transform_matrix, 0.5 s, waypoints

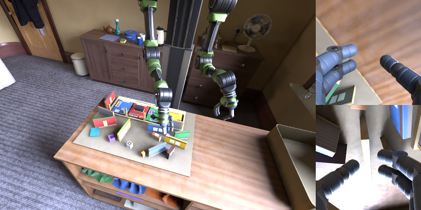R 604 116 128, -4 34 -94, -100 6 6, 24, tips 0 -21 146, 12 20 147, -12 20 147. L 435 396 205, 0 0 -100, 56 83 0, 30, tips 0 24 145, 12 -23 147, -12 -23 147. Base. Camera 1146 147 825, -72 -15 -68, -28 96 8
right matrix: -0.077 -0.996 -0.037 0.604 -0.938 0.060 0.342 0.116 -0.338 0.061 -0.939 0.128; gripper: 0.024; thumb: 0.000 -0.021 0.146; index: 0.012 0.020 0.147; middle: -0.012 0.020 0.147
left matrix: -0.830 0.558 -0.003 0.435 0.558 0.830 -0.002 0.396 0.002 -0.004 -1.000 0.205; gripper: 0.030; thumb: 0.000 0.024 0.145; index: 0.012 -0.023 0.147; middle: -0.012 -0.023 0.147
base: 0.000 0.000 0.000

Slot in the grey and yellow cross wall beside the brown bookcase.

right matrix: -0.083 -0.996 -0.026 0.604 -0.938 0.070 0.339 0.116 -0.336 0.052 -0.940 0.086; thumb: 0.000 -0.020 0.146; middle: -0.012 0.021 0.147
left matrix: -0.830 0.558 -0.004 0.436 0.558 0.830 -0.001 0.396 0.002 -0.003 -1.000 0.205; thumb: 0.000 0.024 0.146
